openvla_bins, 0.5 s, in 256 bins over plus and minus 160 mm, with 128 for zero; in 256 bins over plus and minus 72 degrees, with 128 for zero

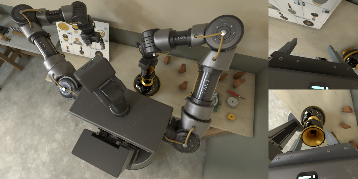R 77 -118 871, 5 35 94, 62 -74 25, 70. L -259 -292 1051, 5 35 94, 97 22 -13, 106. Base. Camera 1098, -5 -35 -93

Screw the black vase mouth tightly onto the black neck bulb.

128 127 125 128 127 127 218 128 128 128 128 128 128 245 128 128 128
